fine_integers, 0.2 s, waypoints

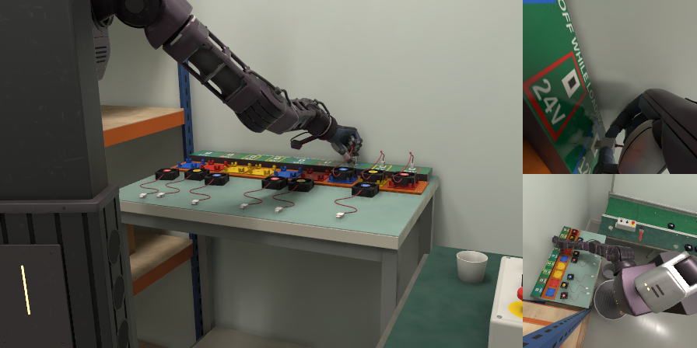R 481 -588 33, -15 -60 -79, 92 -38 11, 4, tips 14 26 90, 15 47 93, 5 38 53, -8 36 47, -19 35 43. Base. Camera -962 -442 379, 97 7 -25, 6 -100 -3
48070,-58792,3330,21948,14162,-6630,402,1408,2610,9018,1521,4730,9278,543,3814,5266,-838,3577,4686,-1873,3545,4261,0,0,0

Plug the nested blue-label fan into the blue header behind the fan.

48082,-58820,3105,21945,14145,-6640,0,1556,3010,8818,1671,4131,8928,543,3817,5259,-845,3587,4708,-1847,3551,4264,4,6,0
